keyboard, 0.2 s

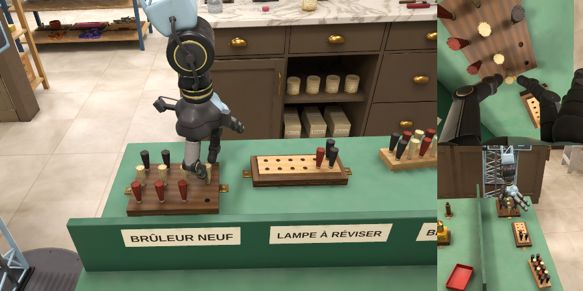R -45 494 617, 4 100 8, 42 -9 90, 28, tips 0 -27 176, 30 124 157, 0 24 178, -30 124 157. Base. Camera 574, -2 59 81, 100 4 0

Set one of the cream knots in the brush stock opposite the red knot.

> a1 f3
